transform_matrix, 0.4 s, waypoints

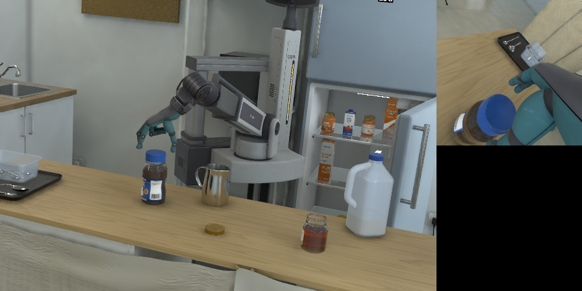R 399 -554 184, -1 0 -100, -46 -89 0, 91, tips 14 -4 122, 24 103 119, 6 101 123, -8 30 71, -18 31 64. Camera 2077 -1175 670, -87 43 -25, 43 90 8
matrix: 0.888 -0.460 -0.005 0.399 -0.460 -0.888 0.001 -0.554 -0.005 0.001 -1.000 0.184; gripper: 0.091; thumb: 0.014 -0.004 0.122; index: 0.024 0.103 0.119; middle: 0.006 0.101 0.123; ring: -0.008 0.030 0.071; little: -0.018 0.031 0.064

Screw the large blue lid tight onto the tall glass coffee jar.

matrix: 0.976 -0.208 -0.067 0.408 -0.218 -0.931 -0.291 -0.553 -0.002 0.299 -0.954 0.200; gripper: 0.093; thumb: 0.015 -0.007 0.122; middle: 0.006 0.102 0.123; ring: -0.008 0.031 0.077; little: -0.018 0.033 0.069
